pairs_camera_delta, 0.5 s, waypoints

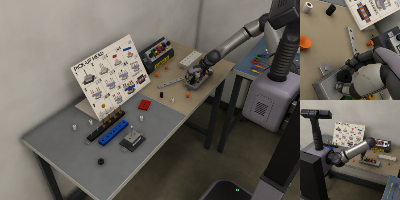R 239 -104 1559, 0 76 65, -96 -19 22, 21, tips 13 21 104, 20 53 105, 5 55 105, -8 34 55. Base. Camera 1833, 0 -76 -65

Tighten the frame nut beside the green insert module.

position x=+1 y=-1 z=+1 rotation rx=-0.2 ry=+18.9 rz=+15.9 grip=-17 thumb thumb_x=+2 thumb_y=+22 thumb_z=-7 index index_x=-2 index_y=-9 index_z=-4 middle middle_x=+0 middle_y=-10 middle_z=-4 ring ring_x=+0 ring_y=+0 ring_z=-4 | base forward=+0 left=+0 turn_left=+0.0
